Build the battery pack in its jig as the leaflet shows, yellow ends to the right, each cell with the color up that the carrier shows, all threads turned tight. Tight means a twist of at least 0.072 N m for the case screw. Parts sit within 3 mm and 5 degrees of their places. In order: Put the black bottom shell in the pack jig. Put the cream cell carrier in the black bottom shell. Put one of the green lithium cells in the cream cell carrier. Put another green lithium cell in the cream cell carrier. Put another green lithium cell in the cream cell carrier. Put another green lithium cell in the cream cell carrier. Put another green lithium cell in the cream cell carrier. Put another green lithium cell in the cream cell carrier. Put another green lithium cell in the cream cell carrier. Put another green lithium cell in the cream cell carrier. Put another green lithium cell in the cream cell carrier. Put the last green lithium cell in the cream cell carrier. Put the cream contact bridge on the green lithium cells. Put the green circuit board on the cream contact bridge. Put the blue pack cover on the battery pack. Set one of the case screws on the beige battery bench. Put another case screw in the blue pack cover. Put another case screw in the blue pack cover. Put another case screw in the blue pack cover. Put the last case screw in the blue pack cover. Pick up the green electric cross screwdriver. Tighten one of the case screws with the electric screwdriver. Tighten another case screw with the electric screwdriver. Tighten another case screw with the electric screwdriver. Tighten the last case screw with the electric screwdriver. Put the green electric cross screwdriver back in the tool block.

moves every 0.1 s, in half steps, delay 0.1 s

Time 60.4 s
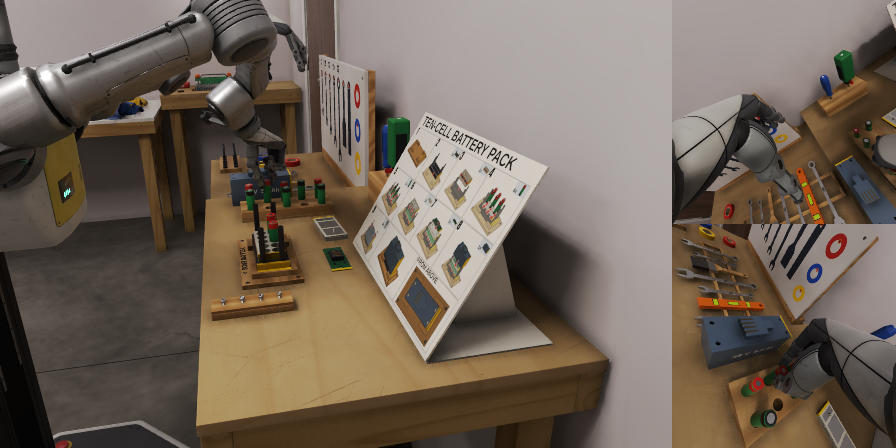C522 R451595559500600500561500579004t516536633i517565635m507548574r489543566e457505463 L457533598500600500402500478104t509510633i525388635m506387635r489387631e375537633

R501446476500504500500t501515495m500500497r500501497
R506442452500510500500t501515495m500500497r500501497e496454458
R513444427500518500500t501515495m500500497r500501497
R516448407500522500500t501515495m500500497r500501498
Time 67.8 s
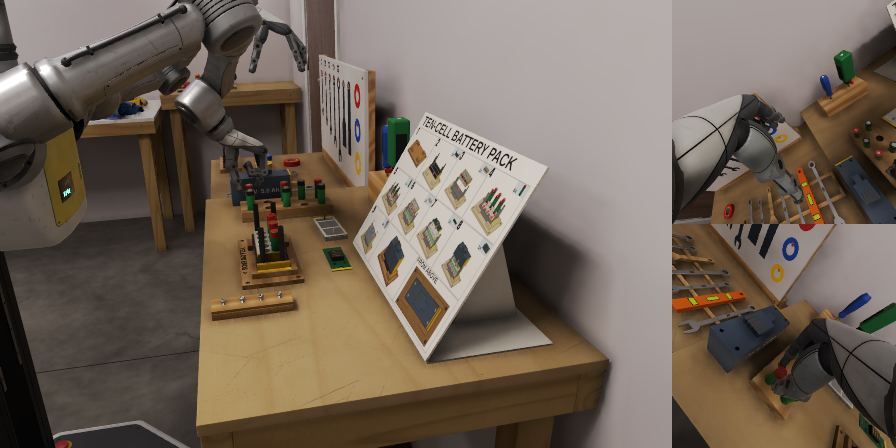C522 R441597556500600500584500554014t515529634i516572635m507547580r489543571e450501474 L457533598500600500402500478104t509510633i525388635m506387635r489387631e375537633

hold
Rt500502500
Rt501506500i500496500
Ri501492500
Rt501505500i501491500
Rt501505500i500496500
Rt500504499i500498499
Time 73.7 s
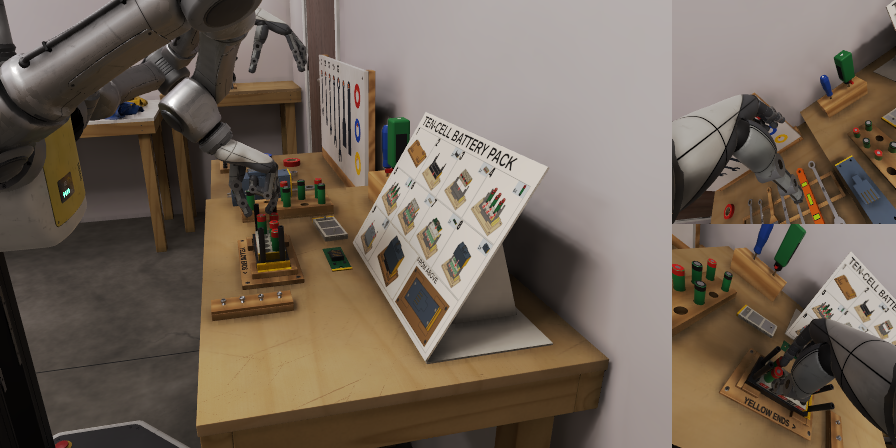C522 R456590495502600499598499522014t515530634i517572635m507548568r489546560e457490424 L457533598500600500402500478104t509510633i525388635m506387635r489387631e374537633

R501462524500492500500t500499500i500499501m500499504r500499503
R502472550500484500500m500499506r500499506
R505488576500476500500m500500506
R508498594502470502500m500500503r500499506
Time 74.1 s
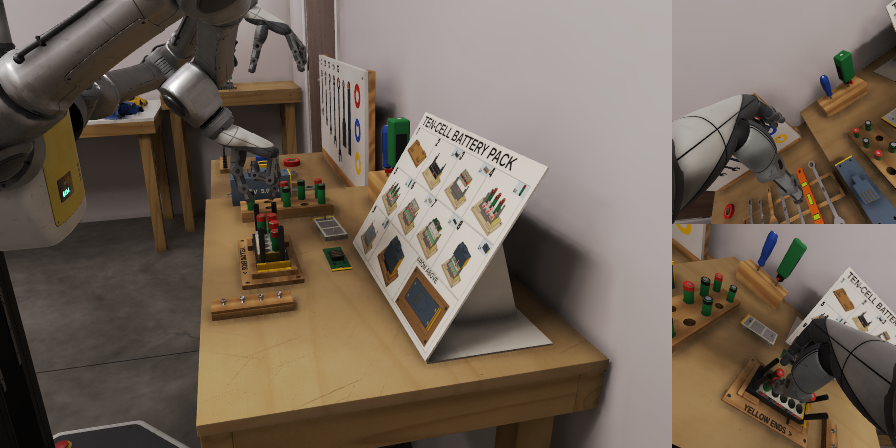C522 R456584503502600499596499529014t515530634i516572636m507547572r489545564e456487428 L457533598500600500402500478104t509510633i525388635m506387635r489387631e374537633

R507504602502468502500m499500502r500499505
R507504602502468500500m499500502r500499504e507524560
R505504602502468500500e505526560
R505502602504466500500m500500502r500499501e507534556
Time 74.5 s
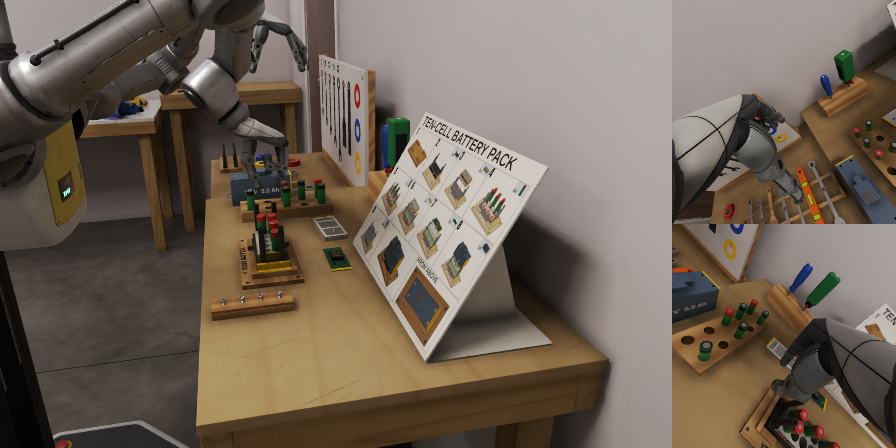C522 R459585524501600499587500550014t515529634i517572636m507547575r489544570e458492440 L457533598500600500402500478104t509510633i525388635m506387635r489387631e375537633

R507504602504466500500m500500502e509540556
R507506602502468500500m500500502
R507508602502468500500m500500502
R506514598504470500500m500500502
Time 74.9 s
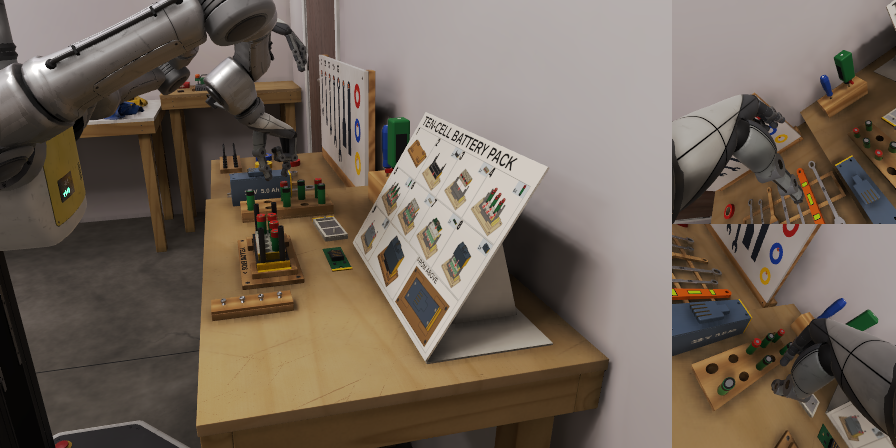C522 R460586546501600498573501569014t515529634i517572636m507547577r489543571e459500453 L457533598500600500402500478104t509510633i525388635m506387635r489387631e375537633

R505524574504476500500m500500502
R502532546504484500500m500500502
R501522520
R498508504502498500500
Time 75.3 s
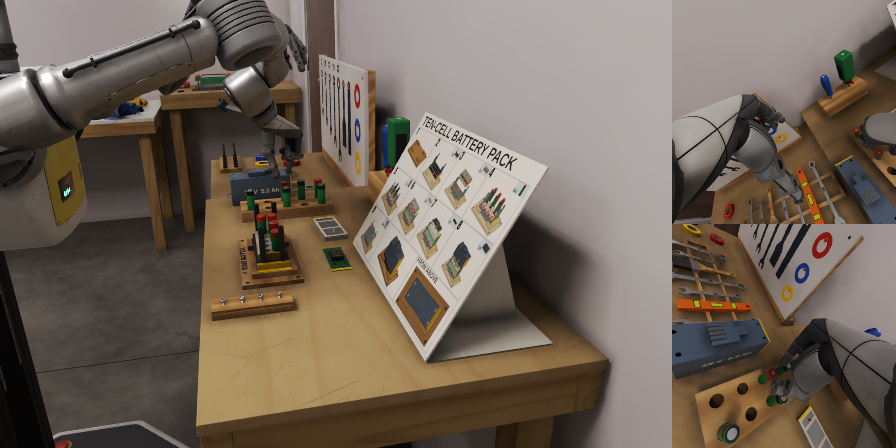C522 R461591561500600500561500579014t515529634i517572636m507547580r489543571e460508460 L457533598500600500402500478104t509510633i525388635m506387635r489387631e375537633

R498500498
hold
R498500498
R498510496
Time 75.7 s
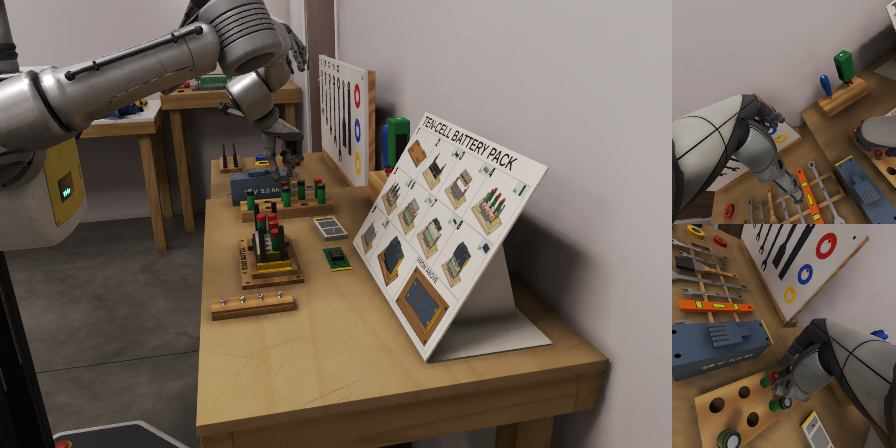C522 R461591561500600500561500579014t515529634i517572636m507547580r489543571e460509460 L457533598500600500402500478104t509510633i525388635m506387635r489387631e374537633

R498522496
R498524498
R498520498
R498510498
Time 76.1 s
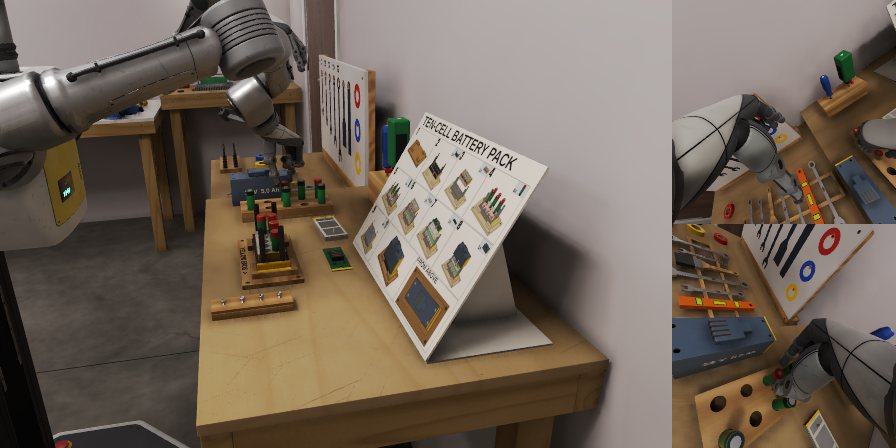C522 R461595561500600500561500579014t515529634i517572636m507547580r489543571e460511461 L457533598500600500402500478104t509510633i525388635m506387635r489387631e374537633

hold
R498498498
hold
Rt500502500i499498500
Rt501505500i500494500
hold
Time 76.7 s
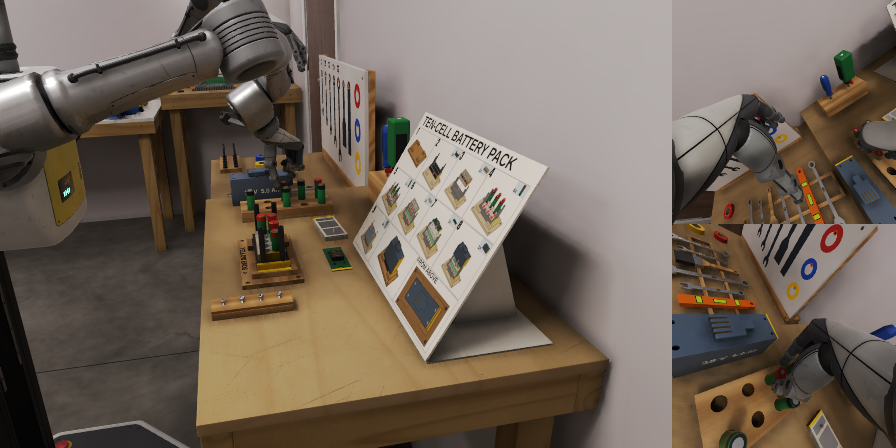C522 R461597561500600500561500579011t515531634i516570636m507547580r489543571e460512461 L457533598500600500402500478104t509510633i525388635m506387635r489387631e375537633

Rt501504500i501494500
Rt501504500i501495500
Rt500499500i500498500
Rt501506498i501493497m500500499
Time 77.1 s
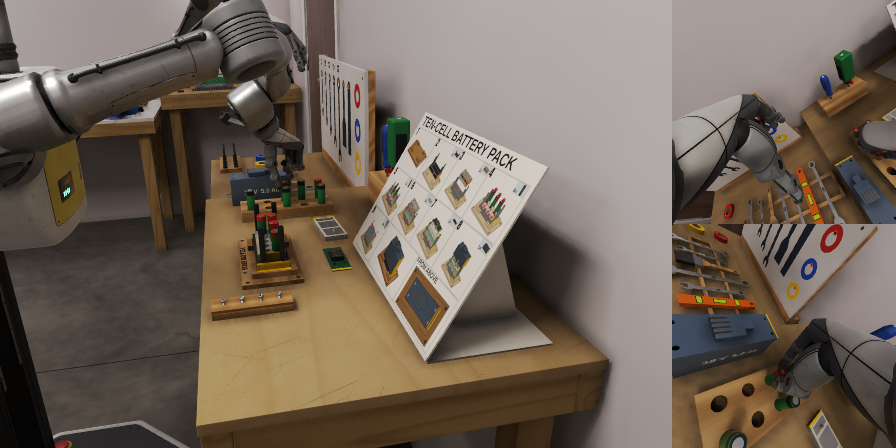C522 R461597561500600500561500579006t516534635i517566636m507547580r489543571e460512461 L457533598500600500402500478104t509510633i525388635m506387635r489387631e375537633

Rt501513496i502487495m500500496r500500497
Rt502518494i503484494
R498494496t501517495r500500497
R498486496t501517495m500500497r500500497
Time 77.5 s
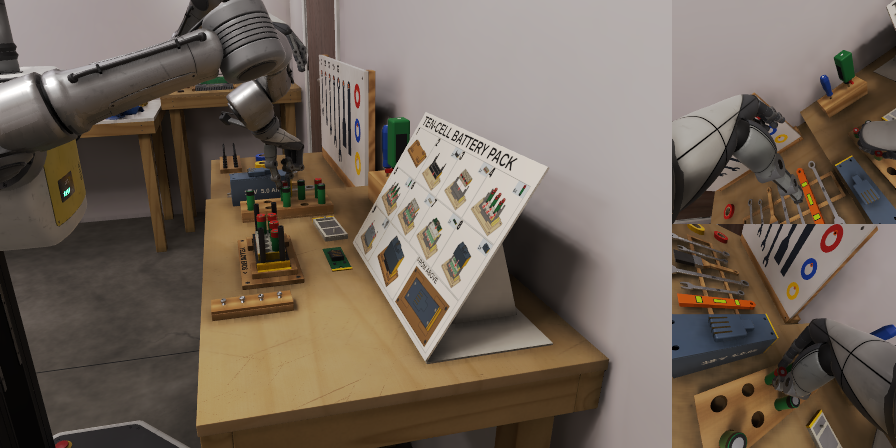C522 R461597561500600500561500579004t516535634i518564635m507547576r489543568e460511461 L457533598500600500402500478104t509510633i525388635m506387635r489387631e375537633

R498474498t502516495m500500497r500500497
R498462498t502516495m500500497r500500497
R498448494t502516495m500500497r500501497
R499436488500502500500t502516495m500500497r500501497
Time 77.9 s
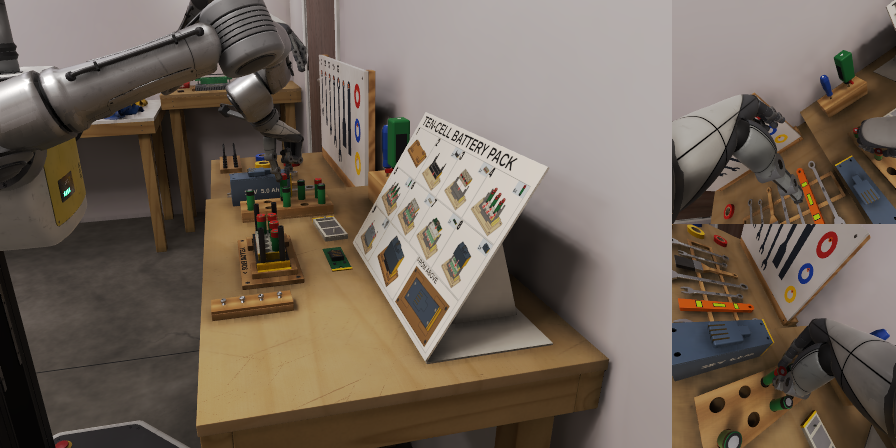C522 R461591561500600500561500579004t516536634i518564635m507547573r489543565e460509460 L457533598500600500402500478104t509510633i525388635m506387635r489387631e375537633

R497422470500508500500t502516495m500500497r500501497
R496416448500514500500
R495430424500518500500t502516495m500501497r500501498e489438439
R494448408500522500500
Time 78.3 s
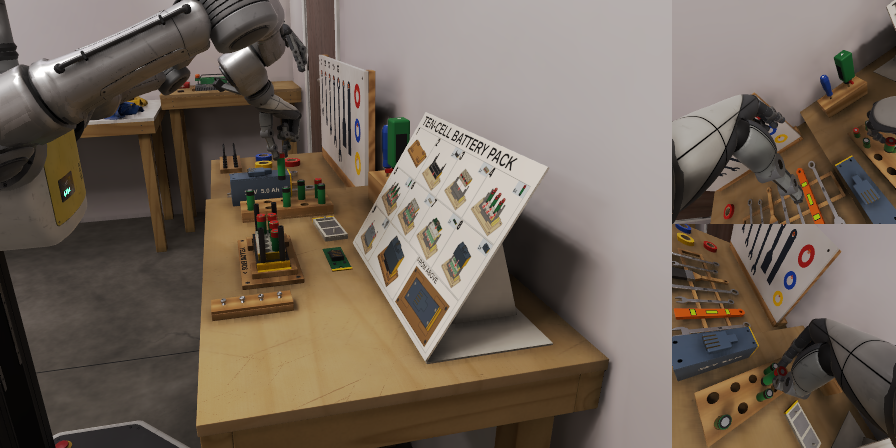C522 R461574551501600501568499574004t516536634i518564635m507548570r489544561e458496450 L457533598500600499402500478104t509510633i525388635m506387635r489387631e375537633

R495468396500526500500
R495482392498528500500t502516495r500502499
R495490390498530502500
R495492390498530502500
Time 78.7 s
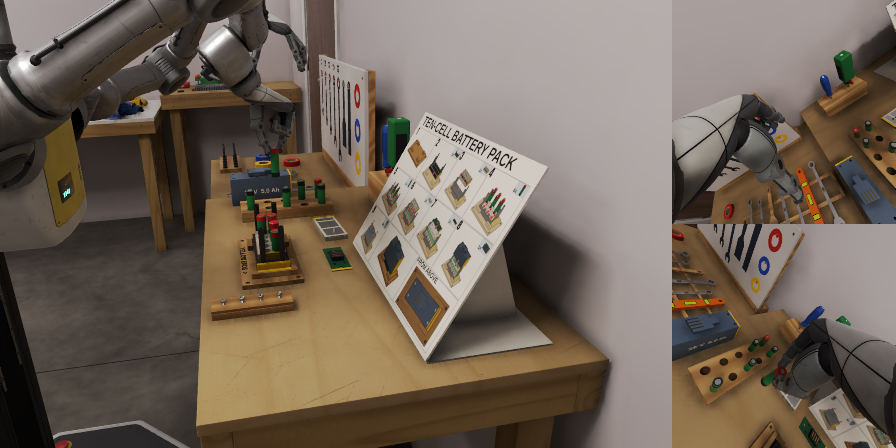C522 R460570530501600501581499559005t516536634i518564635m507548568r489547560e455487434 L457533598500600499402500478104t509510633i525388635m506387635r489387631e375537633

R495492390498530500500
R495492390498528500500e483474429
R495494390498528500500e481478429
R495494388498528500500e479484427
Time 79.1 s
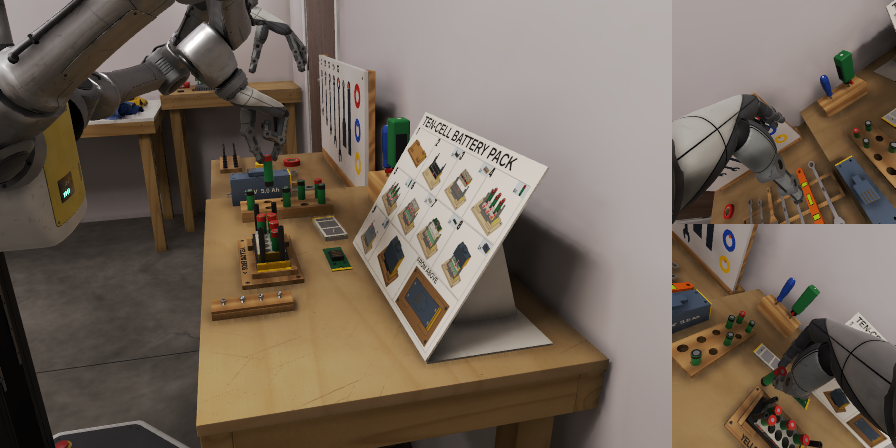C522 R459568507501600501591499542005t516536634i518564635m507548568r489547560e452481418 L457533598500600499402500478104t509510633i525388635m506387635r489387631e374537633

R495498390498528502500e477490427
R495504398498528502500e481496433
R495516422496522500500
R498532450496514500500
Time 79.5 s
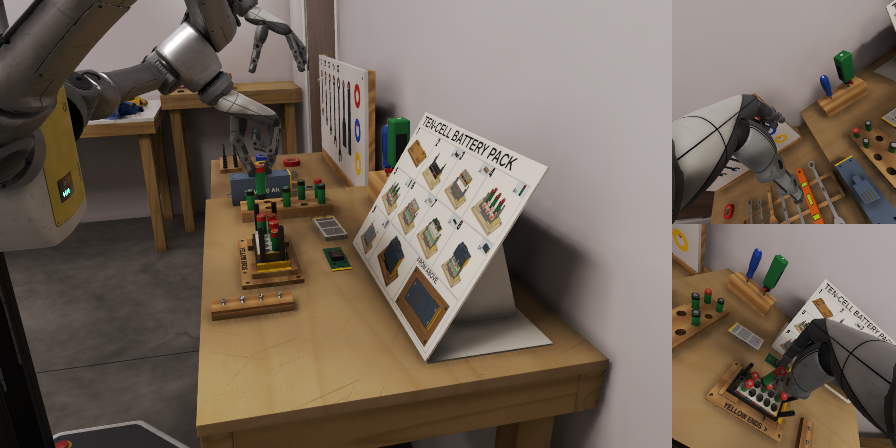C522 R459569487501600501597499524005t516536634i518564635m507548568r489547560e448480404 L457533598500600500402500478104t509510633i525388635m506387635r489387631e374537633

R499552476
R498564492
R498564498
R498556498
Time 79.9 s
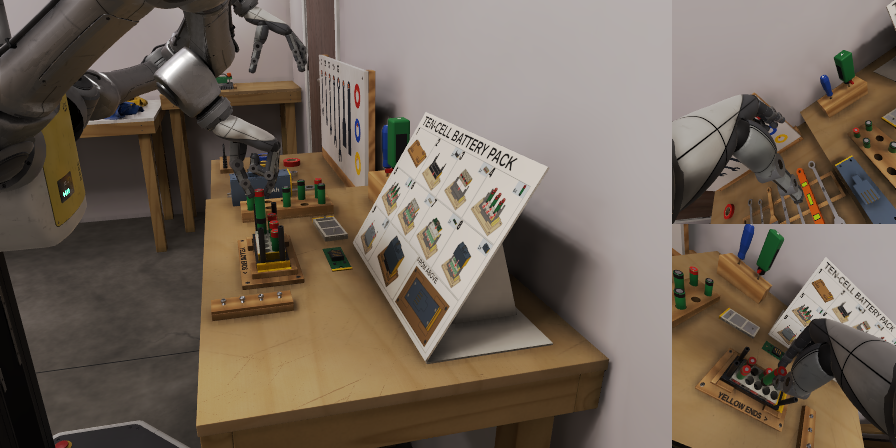C522 R459581485500600500598500522005t516536634i518564635m507548568r489547560e453486407 L457534598500600500402500478104t509510633i525388635m506387635r489387631e374537633

R496534496
R496512496
hold
hold
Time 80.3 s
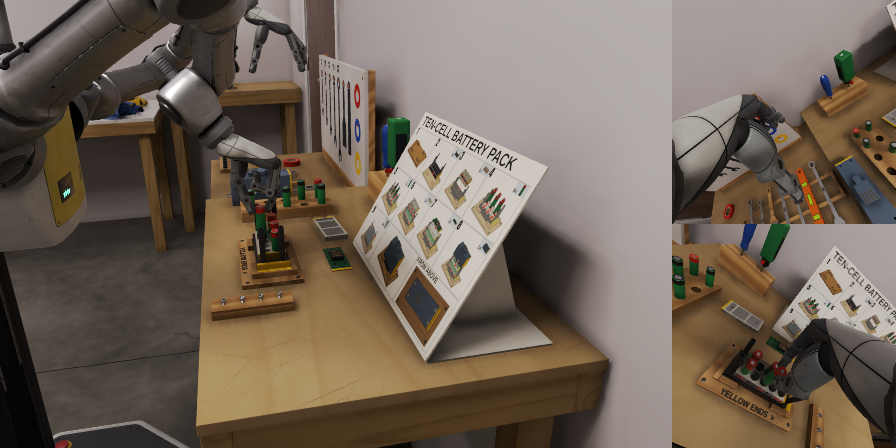C522 R458586485501600500598499522005t516536634i518564635m507548568r489547560e455489409 L457533598500600500402500478104t509510633i525388635m506387635r489387631e374537633

R500504498500500498500
R502512498498500498500
R500520498498500498500e509508518
R500524500
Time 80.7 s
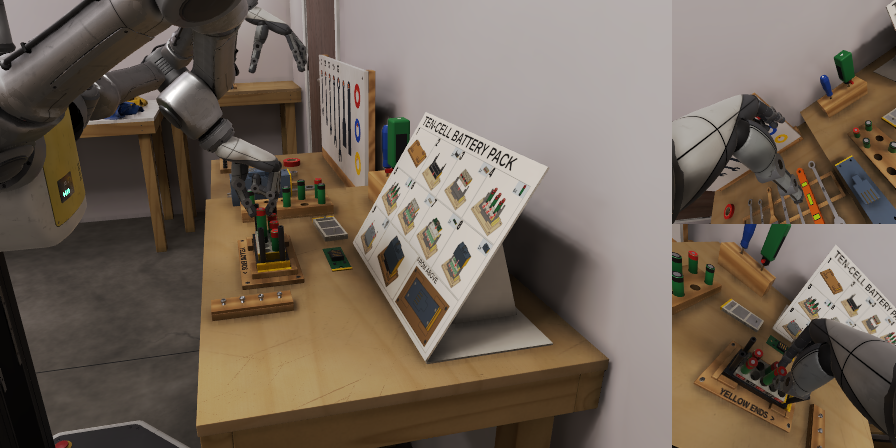C522 R459588485502600498598499522005t516536634i518564635m507548568r489547560e456490411 L457533598500600500402500478104t509510633i525388635m506387635r489387631e374537633

R498516500t504516495
hold
Rt504517495i501485495
Rt504517495
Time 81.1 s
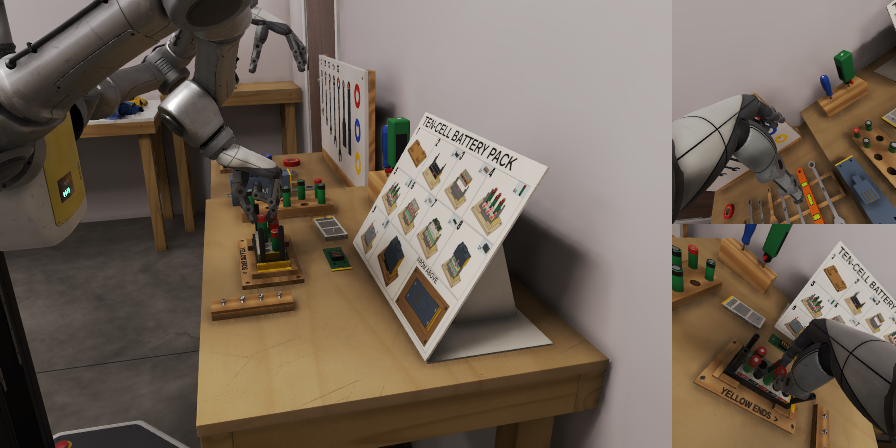C522 R459590485502600499598498522005t516536634i518564635m507548568r489547560e457491413 L457533598500600500402500478104t509510633i525388635m506387635r489387631e374537633

Rt503512496i501489496
Rt501504499i501496499
Rt500499500i501500500
Rt500499500
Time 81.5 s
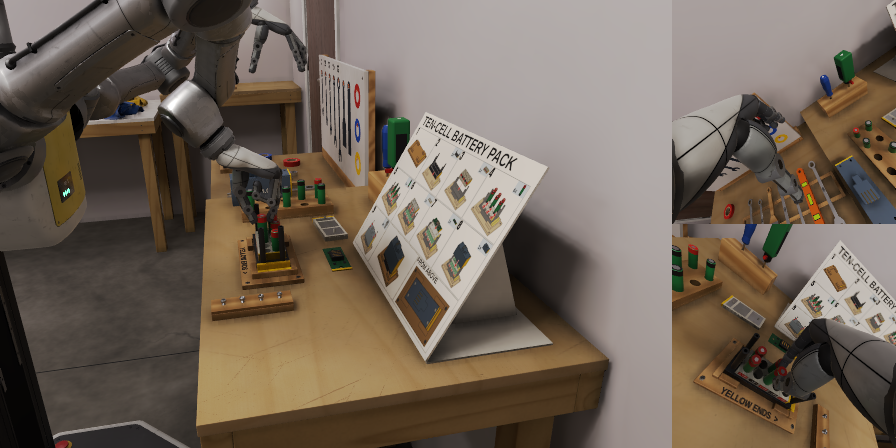C522 R459591485502600499598498522006t516534634i517565635m507548568r489547560e457491413 L457533598500600500402500478104t509510633i525388635m506387635r489387631e374537633

Rt500499500i501501500
Ri500501500
Rt500498500i500504500
Rt500496500i500505500
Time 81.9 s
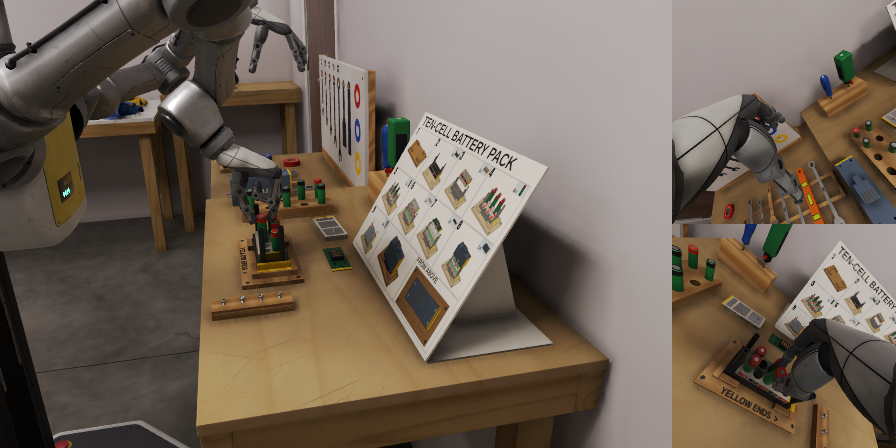C522 R459591485502600499598498522008t516533634i518566635m507548568r489547560e457491413 L457533598500600500402500478104t509510633i525388635m506387635r489387631e374537633

Ri500506500
Rt500499500i500506500
R498496498
R500480498
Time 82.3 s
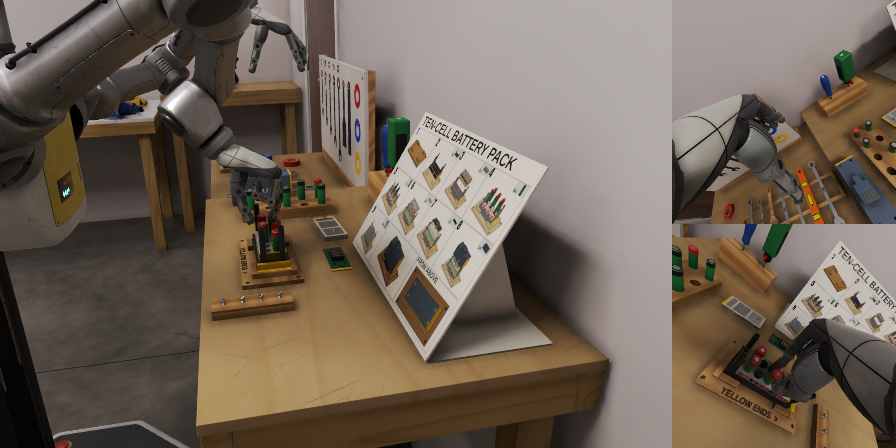C522 R459590485502600499598498522013t515530634i518571635m507548568r489547560e457491413 L457533598500600500402500478104t509510633i525388635m506387635r489387631e374537633

R502464504i499502501m500500502r500499502
R507462528500494500500i499499500m500499506r500498505
R513472557500488500500t500499500i499499500r500499505
R522482583500484500500i499499500m500500507r500499506
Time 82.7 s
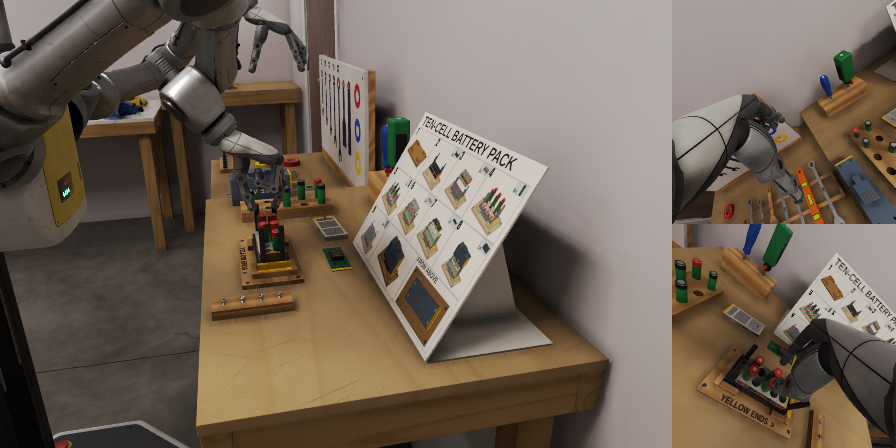C522 R460584489502600499597498524013t515530634i517572635m507548572r489545563e455488412 L457533598500600500402500478104t509510633i525388635m506387635r489387631e374537633

R528486599502482502500m500500502r500499506e509508560
R529490603502480502500m500500502e511512565
R527494603502480500500m500500502r500499504e513520567
R527498603504480498500e515528569
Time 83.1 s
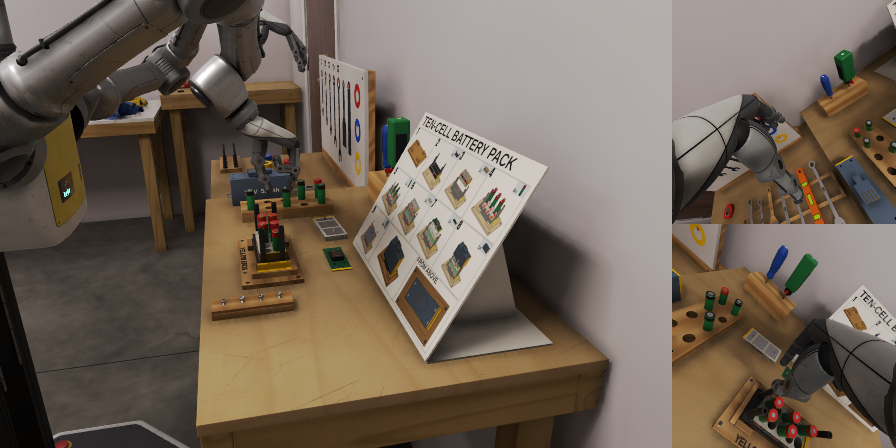C522 R467582512501600498592500538014t515530634i517572636m507547576r489544570e457490428 L457533598500600500402500478104t509510633i525388635m506387635r489387631e374537633

R527502605504480500500m500500502e513534569
R529508605502480500500m500500502
R529514603502480500500m500500502
R529520603504480500500
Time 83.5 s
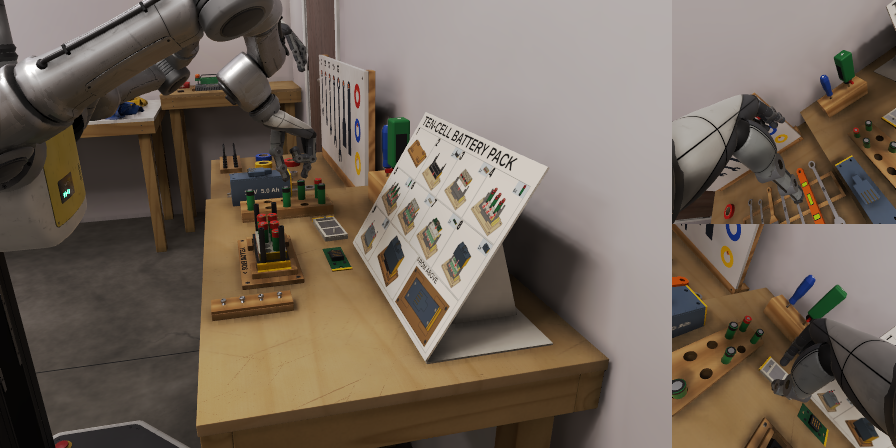C522 R473584535500600498586501551014t515530634i517572636m507547579r489544571e460497443 L457533598500600500402500478104t509510633i525388635m506387635r489387631e375537633

R528524601504480500500m499500502
R528526601504480498500
R528526597504480498500
R522524583504484500500
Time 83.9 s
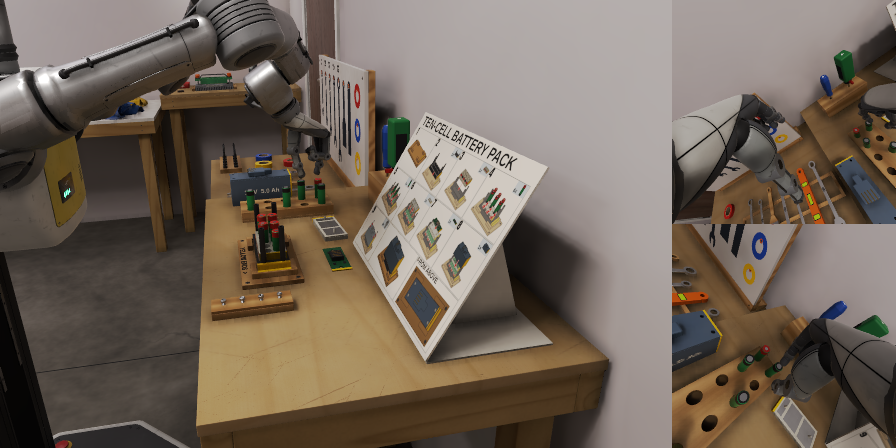C522 R478588554500600499579501562014t515530634i517572636m506547580r489544571e461506454 L457533598500600500402500478104t509510633i525388635m506387635r489387631e375537633

R517518563502488500500
R511510533502492498500
R502502508
hold
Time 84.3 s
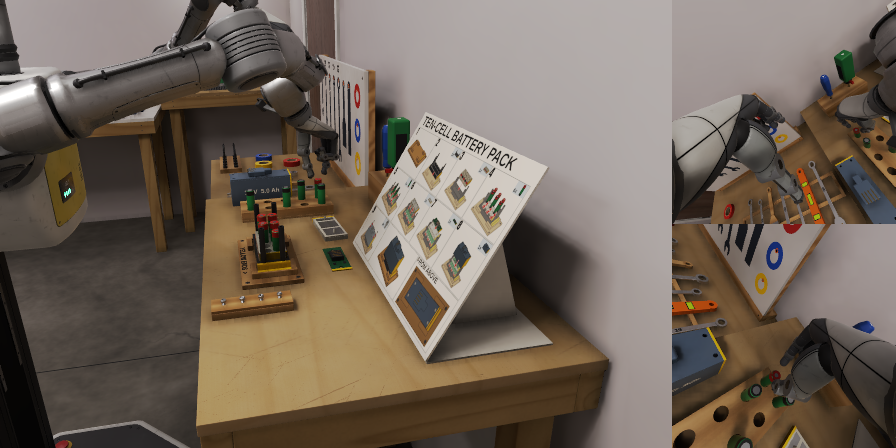C522 R482592565500600499574500568014t515530634i517572636m506547580r489544571e460515464 L457533598500600500402500478104t509510633i525388635m506387635r489387631e375537633

hold
R500510498
R500522498
R498526498
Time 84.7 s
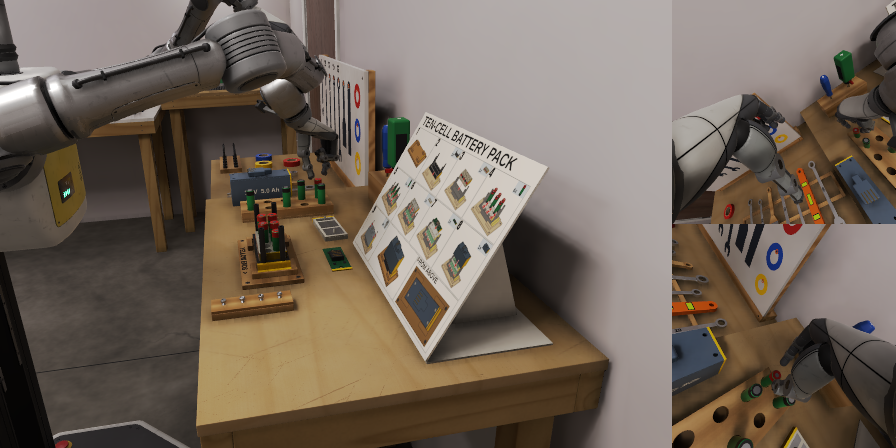C522 R482594565500600500574500568014t515530634i517572636m506547580r489544571e460517464 L457533598500600500402500478104t509510633i525388635m506387635r489387631e375537633

R498522496
R498512496
hold
hold
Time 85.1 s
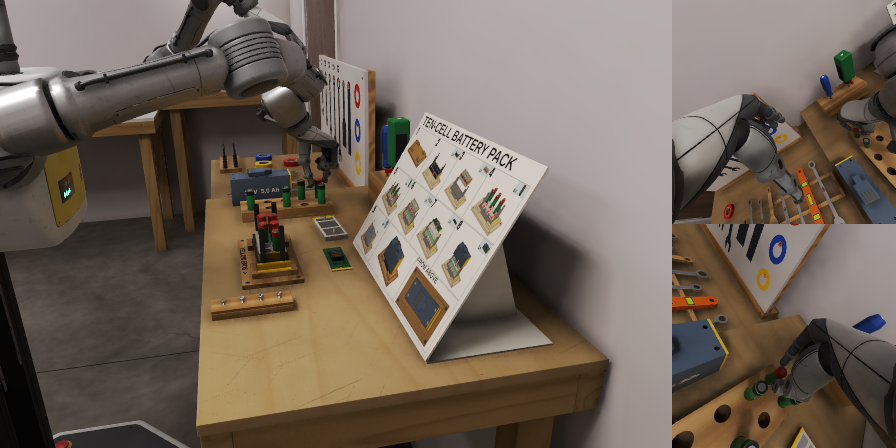C522 R482597565500600500574500568014t515530634i517572636m506547580r489544571e461518465 L457533598500600500402500478104t509510633i525388635m506387635r489387631e375537633

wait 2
Rt501503500i500496500
Rt501505500i500495500
Ri500494500
Rt500504500i500494500
Rt500504500i500495500
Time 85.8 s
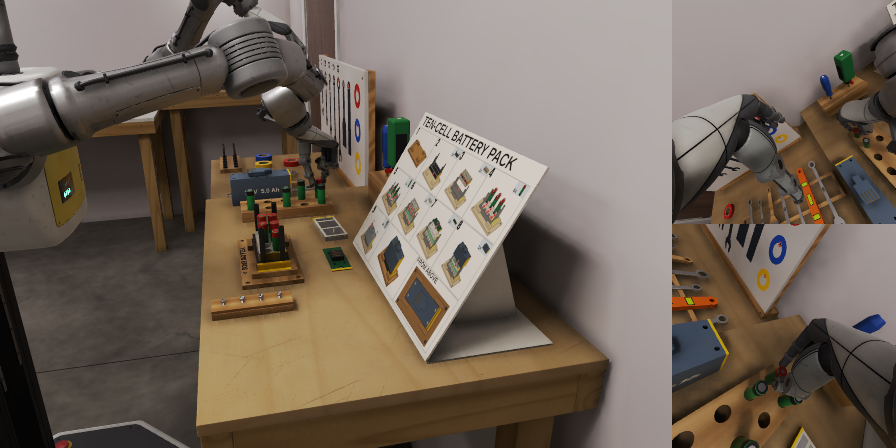C522 R482597565500600500574500568007t516534634i517567636m506547580r489544571e461518465 L457533598500600500402500478104t509510633i525388635m506387635r489387631e375537633

Rt500501500i500498500
Rt500507498i501493497m500500499r500500499
Rt501513496i502486495m501500496r500500497
R498496498t502516495i503484494
R498490498t502517494r500500497
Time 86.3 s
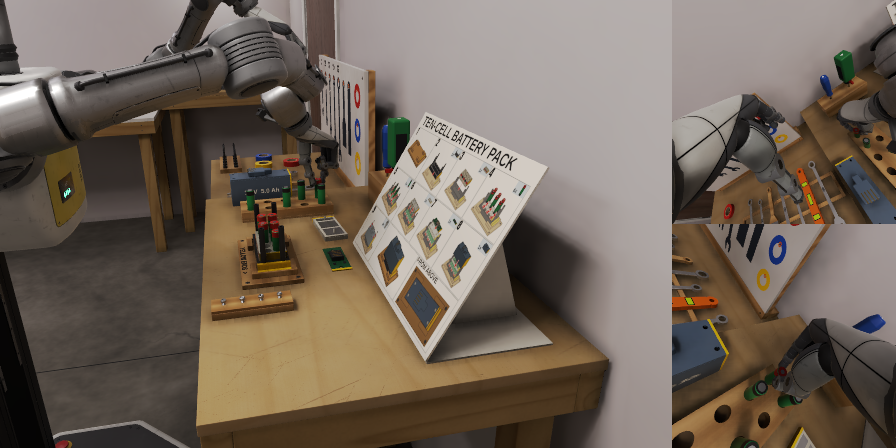C522 R482597565500600500574500568005t516535634i517564635m507547579r489544570e461518465 L457533598500600500402500478104t509510633i525388635m506387635r489387631e375537633

R498480498t502517494i503483494m500500497r500500497
R498468496t501517494m500500497r500500497
R498452494t501516495m500500497r500500497
R496436490500502500500t501516495m500500497r500501497
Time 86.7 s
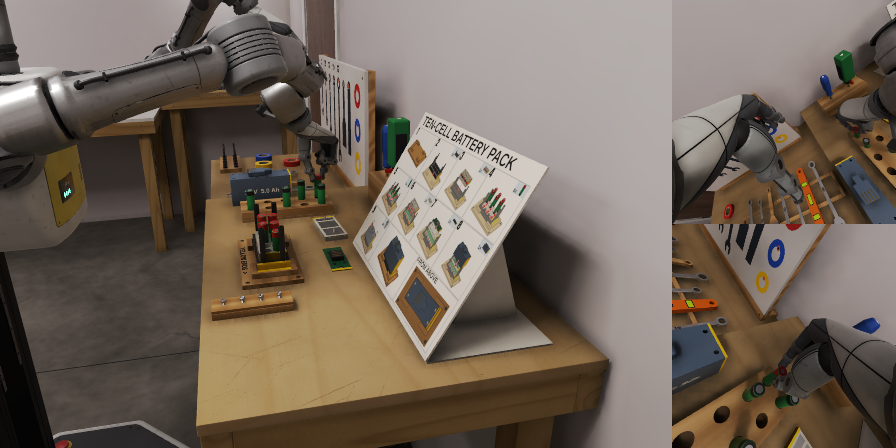C522 R482594565500600500574500568004t516536634i517564635m507547575r489544566e460516464 L457533598500600500402500478104t509510633i525388635m506387635r489387631e375537633

R493424476500504500500t501516495m500500497r500501497
R488418455500508500500t501517495m500500497r500501497
R483426429500512500500t501517495m500500497r500501497e497436444
R478444409500514500500t501517495m500500497e497436430
